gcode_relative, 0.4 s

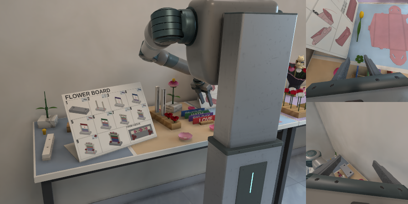R 658 -131 484, 51 79 -35, 76 -60 -25, 128. L 578 -266 70, 18 -47 -86, -93 -36 0, 56. Base. Camera -806 600 585, 90 -32 -31, -33 -94 1

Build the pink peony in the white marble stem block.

T2 G91 G1 X0.1 Y-0.9 Z-1.0
